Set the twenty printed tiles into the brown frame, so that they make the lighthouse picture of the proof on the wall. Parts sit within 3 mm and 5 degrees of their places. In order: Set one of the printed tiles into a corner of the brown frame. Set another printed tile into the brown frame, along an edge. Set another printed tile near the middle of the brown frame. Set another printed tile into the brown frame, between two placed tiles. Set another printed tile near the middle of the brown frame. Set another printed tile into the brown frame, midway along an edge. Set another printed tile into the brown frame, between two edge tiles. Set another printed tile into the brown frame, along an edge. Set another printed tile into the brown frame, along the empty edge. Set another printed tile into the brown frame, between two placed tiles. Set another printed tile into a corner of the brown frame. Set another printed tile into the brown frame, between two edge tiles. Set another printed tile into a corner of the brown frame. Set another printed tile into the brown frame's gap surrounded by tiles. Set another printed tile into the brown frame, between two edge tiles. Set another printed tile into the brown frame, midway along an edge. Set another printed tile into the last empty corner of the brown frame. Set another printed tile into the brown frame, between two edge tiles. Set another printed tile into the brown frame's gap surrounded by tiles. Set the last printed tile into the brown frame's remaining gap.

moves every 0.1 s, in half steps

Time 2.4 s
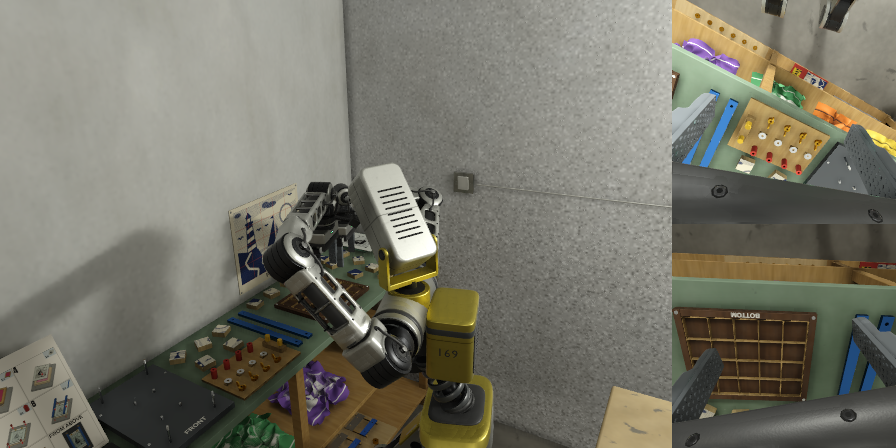C520 R498673640500600500468500405110e567634656 L484649568500600500468500405110e468607498

hold
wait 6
B500500498
B498500492
B496500483
B494500474
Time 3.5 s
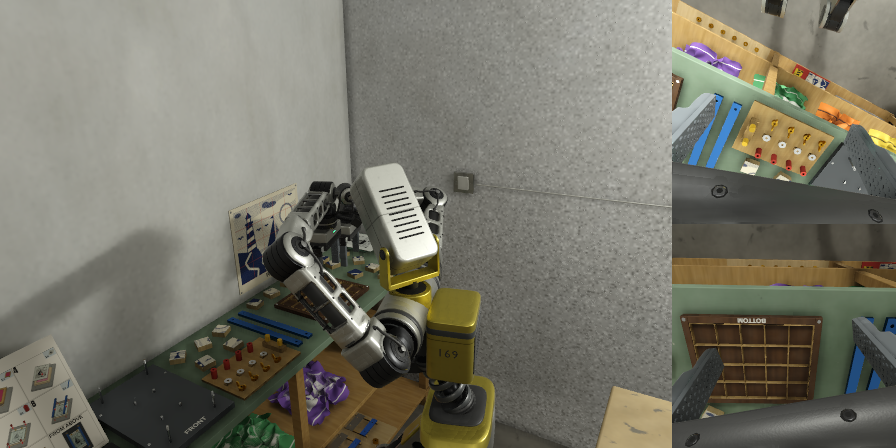C520 R502673641500600500465500406110e571634656 L486649569500600500466500406110e468607500

B493500466
R502500501 B492500458
L502500501 B490501451
B488501444
B487501438
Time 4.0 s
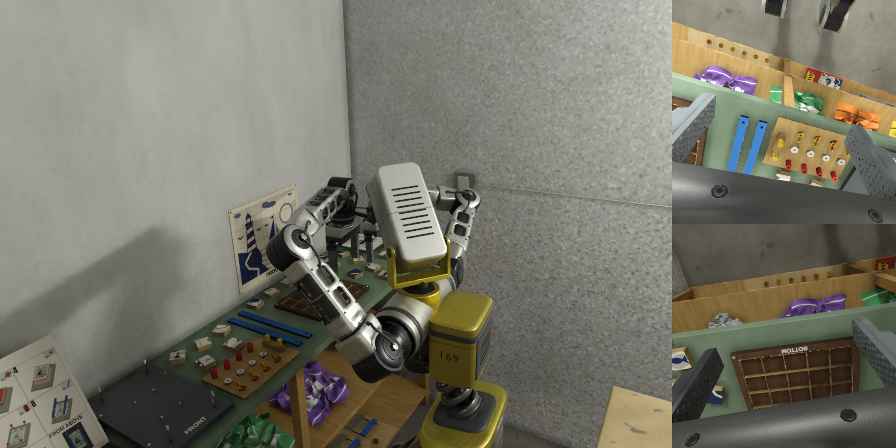C520 R525673645500600500450500413110e595634648 L497649576500600500450500413110e468607511

B486501433
B485501429
R501500498 B485501425
R503500500 B484501421
B483501419
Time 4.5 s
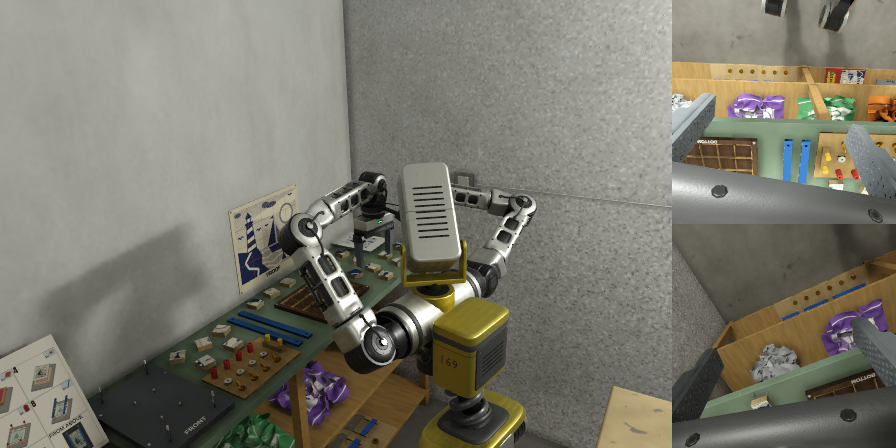C520 R568673641500600500426500432110e632634626 L521649585500600500426500432110e473607530

B483501418
B483501418
B483502418
B483502420
B484501423
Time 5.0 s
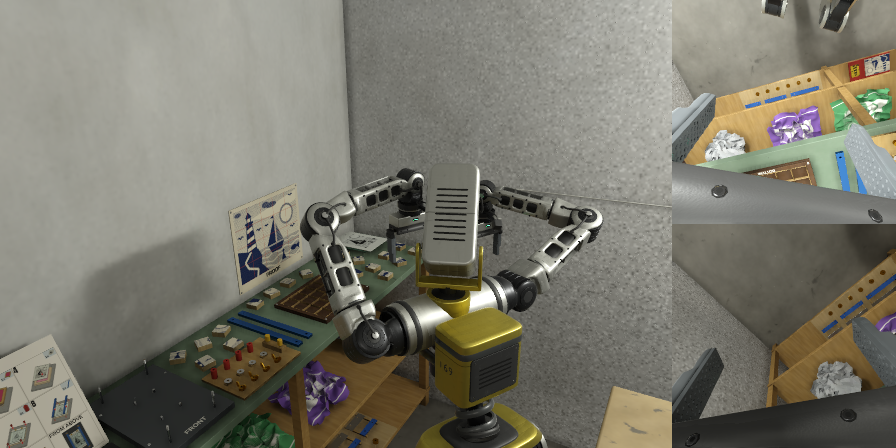C520 R605673627500600500410500455110e665634590 L544649585500600500411500455110e483607547

B485501426
B486501429
B487501434
B488500440
B489500447
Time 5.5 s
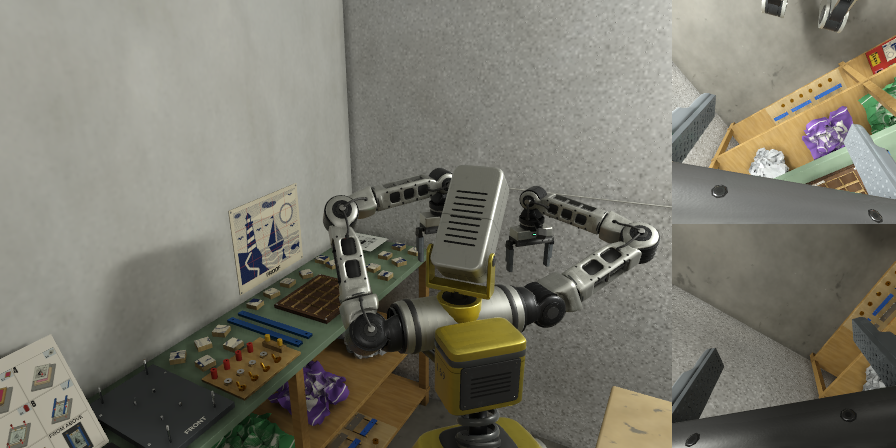C520 R636673603500600500402500482110e682634554 L566649580500600500402500482110e496607560

R499500502 B490500454
B492501461
R497500500 B493501469
L499500502 B495500477
B497500485
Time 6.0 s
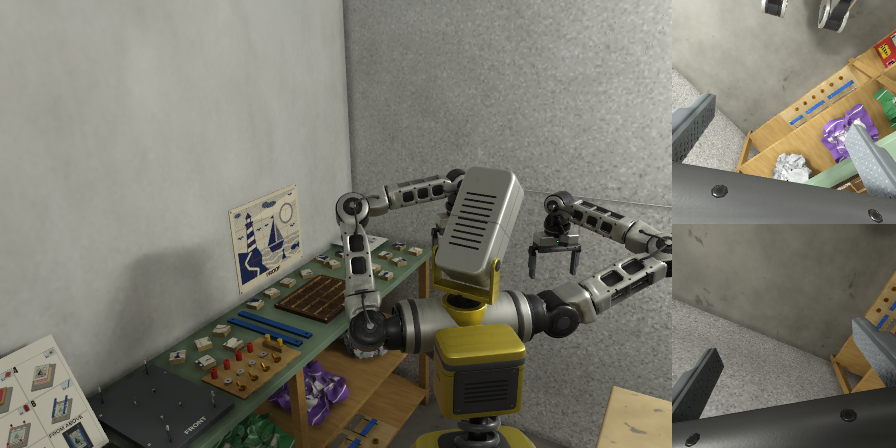C520 R647673590500600500400500494110e688634533 L575649576500600500400500494110e504607564

R499500502 L499500502
B504500497
B512500496
B521500492
B530499488
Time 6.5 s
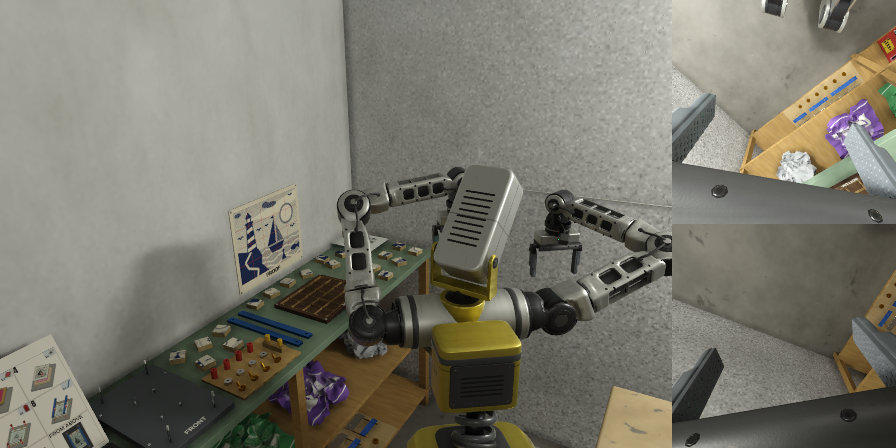C520 R648673594500600500400500497110e688634535 L576649582500600500400500497110e505607570

B539499485
B547499482
B553499479
R502500501 B558499477
B562499476
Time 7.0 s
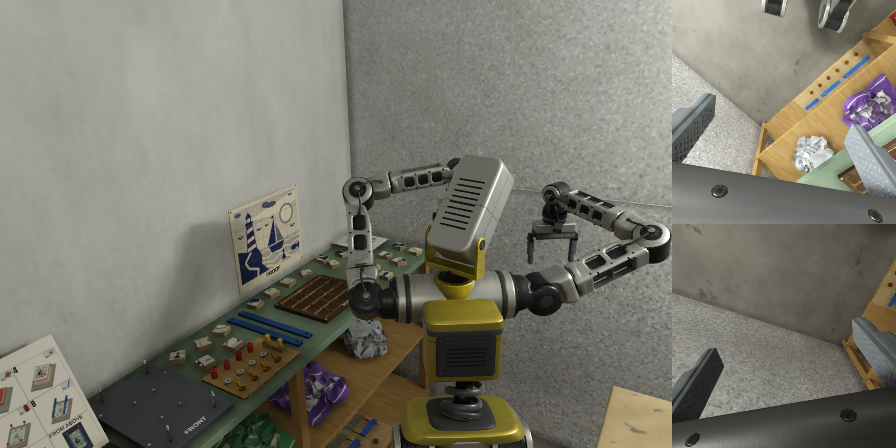C520 R654673615500600500400500504110e689634552 L581649609500600500400500504110e509607601

B566499474
B568498473
B569498473
B569498473
B567498474
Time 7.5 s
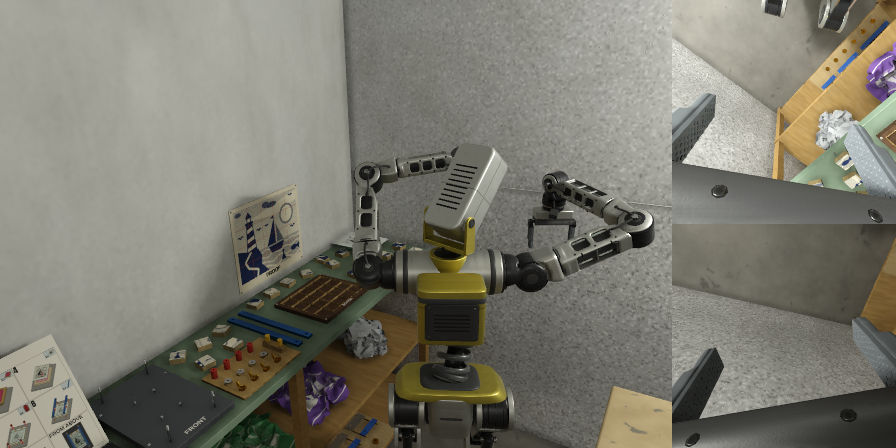C520 R665673643500600500401500514110e693634576 L591649644500600500401500514110e519607643

B564498475
L501500498 B560499476
B555499478
B549499481
B542499484
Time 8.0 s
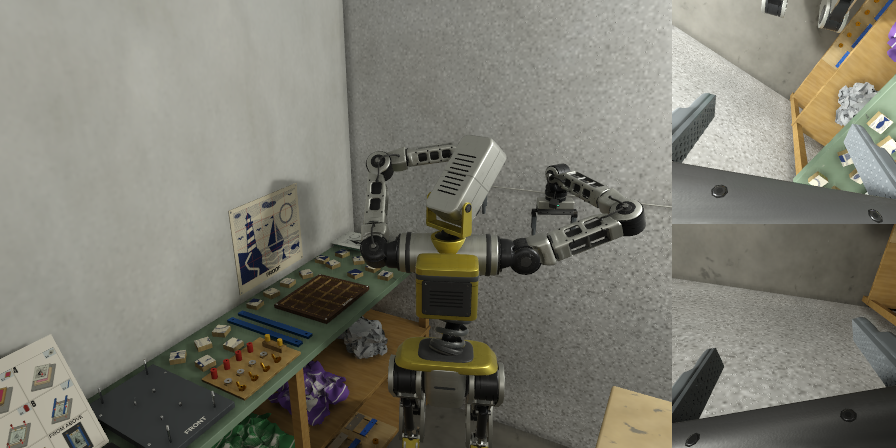C520 R676673665500600500403500523110e698634597 L603649672500600500403500522110e531607678

B534500487
R498500499 B526500490
B517500493
hold
hold
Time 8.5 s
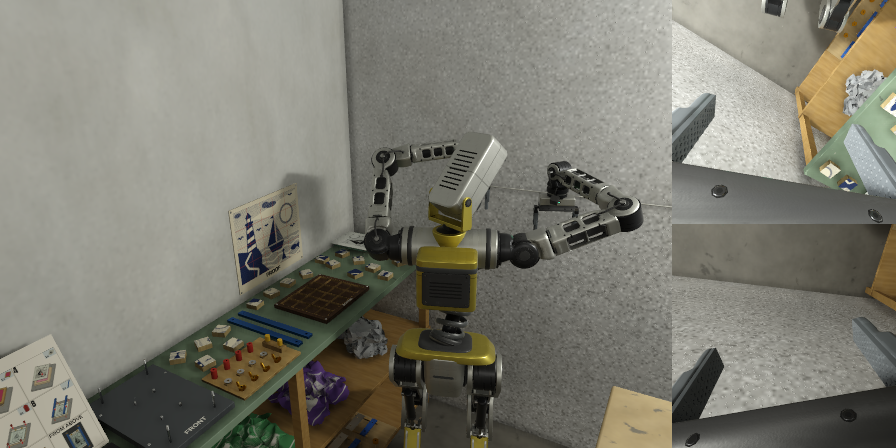C520 R680673672500600500403500525110e701634605 L607650681500600500403500525110e536607692

hold
hold
hold
hold
hold
L496506502500498500492
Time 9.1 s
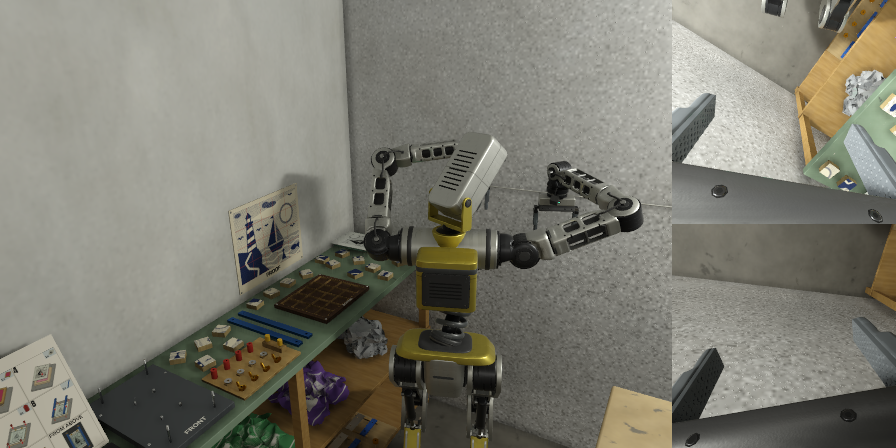C520 R679673672500600500403500525110e701634605 L606649680500600500403500525110e536607691

L488514506501494498485
L472534513504484498500
L455552526506474499477
L437566535507466501500
L426572539510458500469e425506505
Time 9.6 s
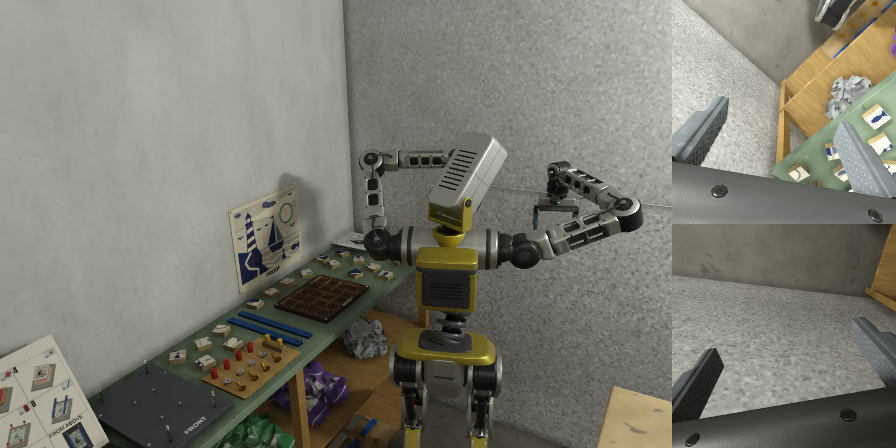C520 R679673672500600500403500525110e701634605 L595662687500600505400500503079e526609695

L421574540512456501500e424506499
L418572540512456501492e430510499
L418572543512456501500e437514499
L420572541510456503493e443516499
L420572541509454505500e452518500
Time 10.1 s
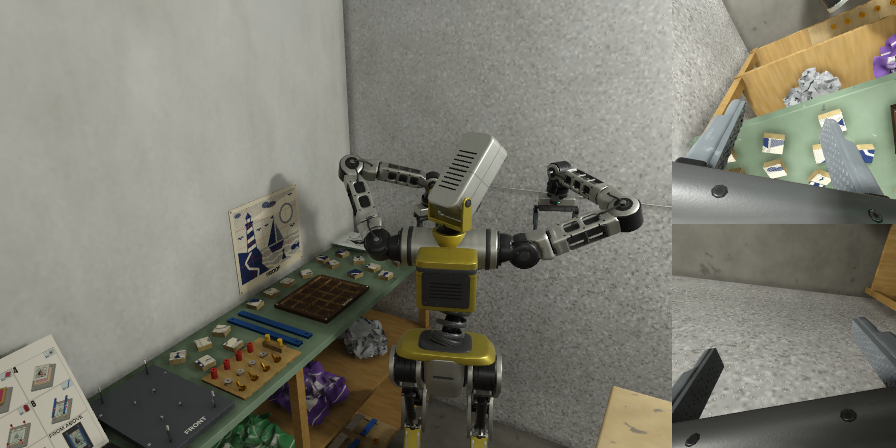C520 R679673672500600500403500525110e701634605 L573683698494599514408500461064e507612694

L420572541511454506492e456520501
L420574541511456506500e462522503
L420574541509456507500e465526506
L420572541508456509500e469532511
L422572541508458509500e463552522
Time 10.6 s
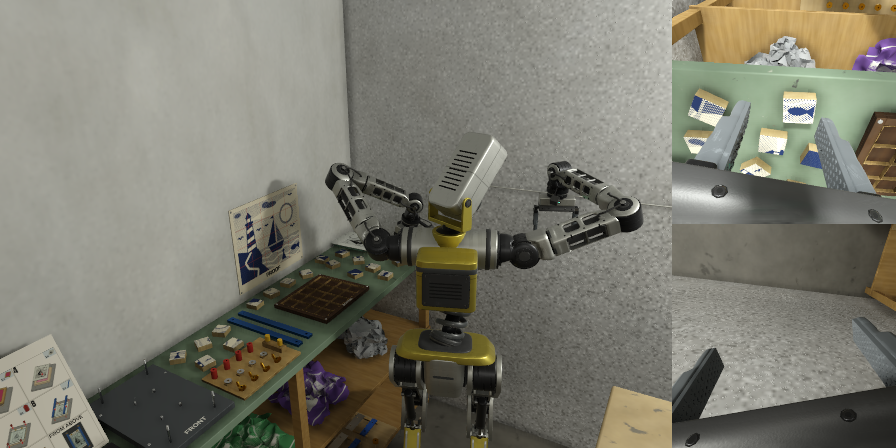C520 R679673672500600500403500525110e701634605 L551703709481597518432500427056e496619696

L432568536507462508500e461568528
L445560528505470506500e463570524
L466538517503480505500e475550516
L485520509503490502500e488530509
L495508503
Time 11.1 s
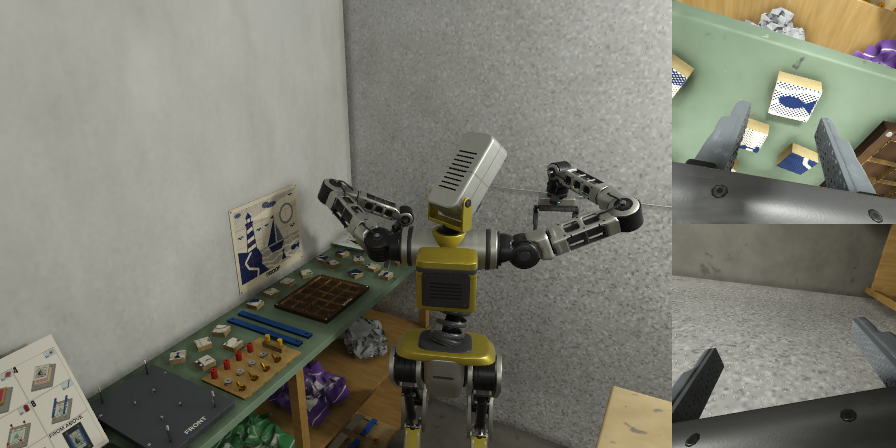C520 R679673672500600500403500525110e701634605 L540714714474595516448500414056e488634701

L499502502500500500500
hold
hold
L491508498500502500500e487516500
L484518498500504500500e477532500
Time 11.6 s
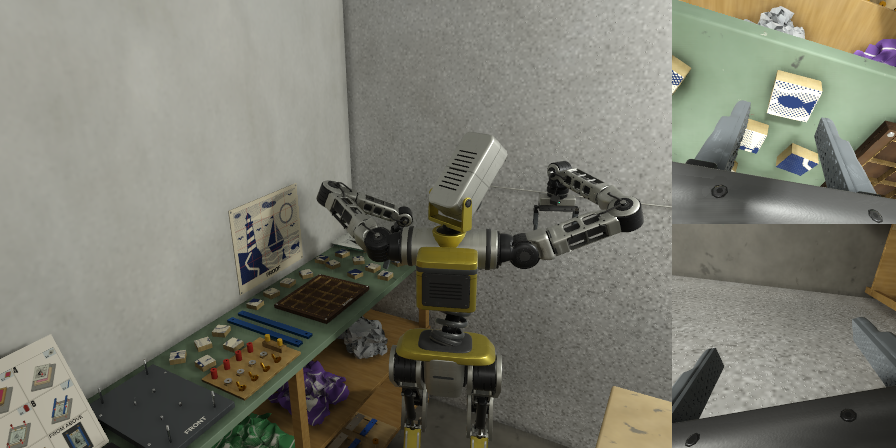C520 R679673672500600500403500525110e701634605 L540715714474595516448500415056e487636701

L481530498500504500500e477536500
L483536499500504500500e482536501
L488534499e489536504
L496528499500502500500e495526506
L498522499
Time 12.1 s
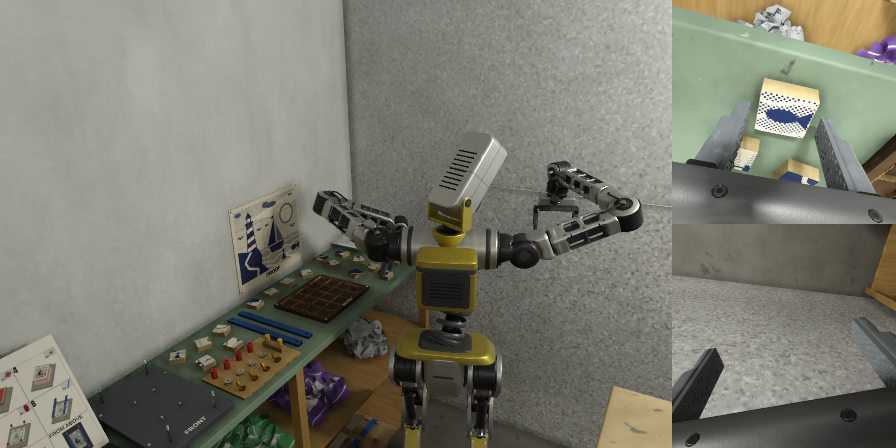C520 R679673672500600500403500525110e701634605 L536724714474595517445500417056e483645702

L500514500
hold
L500502500
L500500500500500500479
hold
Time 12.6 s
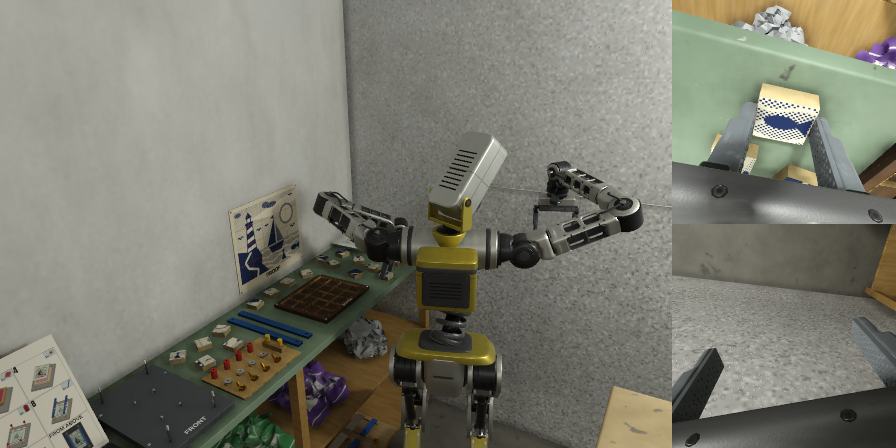C520 R679673672500600500403500525110e701634605 L536725714474595517445500416045e483646702

hold
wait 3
L500492500
L500480500
L498462499500494500500
L495450496500486500500
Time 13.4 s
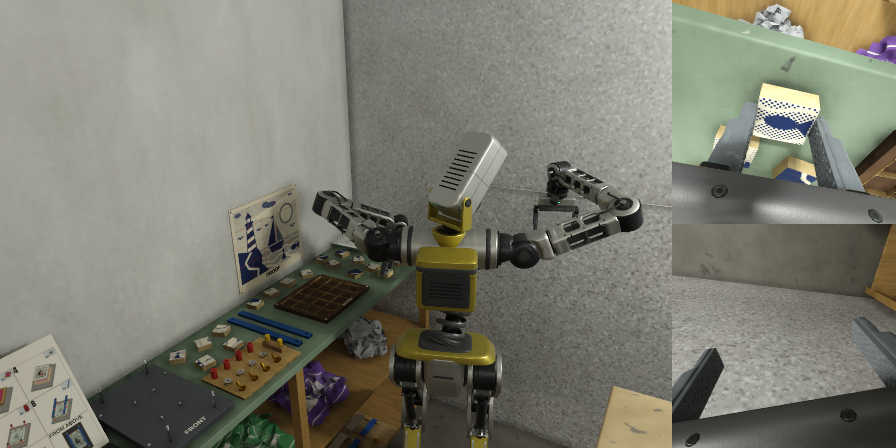C520 R679673672500600500403500525110e701634605 L536722714474595517445500416045e482644701

L487462490500464500500
L478480483500442500500
L469494478499420502500e486500489
L465498473499404502500e480504484
L464500472500398500500e467512474
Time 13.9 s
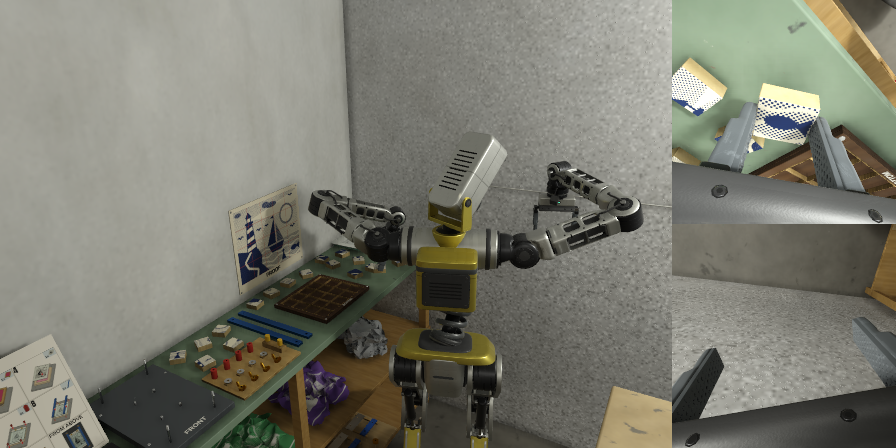C520 R679673672500600500403500525110e701634605 L530715710469595502494500400045e478643697

L462500470500398500500e459518465
L462500470500396500500e455524457
L464500472500396500500
L464500472499396502500
L462500470499396502500
